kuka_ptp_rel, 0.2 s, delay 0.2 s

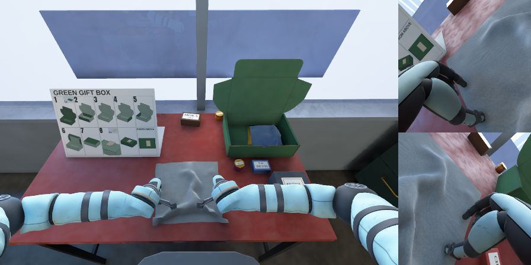R joints 44 33 -81 104 35 -91 119, 389 -66 812, -1 0 -100, 100 0 -1, 32, tips 13 9 104, 13 70 105, 5 37 62. L joints 38 45 -79 112 32 -90 123, 378 151 812, 0 -1 -100, -99 -13 0, 33, tips 13 -8 105, 13 -70 105, 5 -37 62. Torso joints 339. Base. Head 0 45. Camera 94 0 1469, 68 0 -74, 0 -100 0

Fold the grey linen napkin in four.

R: PTP_REL {A1 0.00, A2 0.07, A3 -0.04, A4 -0.20, A5 -0.10, A6 0.36, A7 -0.14}
R: GRIP(30.3)
R: SET_thumb({thumb_x -0.2, thumb_y 2.6, thumb_z -0.1})
R: SET_index({index_x -0.3, index_y -2.5, index_z 0.3})
L: PTP_REL {A1 0.07, A2 -0.05, A3 0.01, A4 -0.14, A5 0.07, A6 0.10, A7 -0.09}
L: GRIP(30.4)
L: SET_thumb({thumb_x -0.5, thumb_y -2.8, thumb_z -0.1})
L: SET_index({index_x -0.3, index_y 2.1, index_z -0.1})
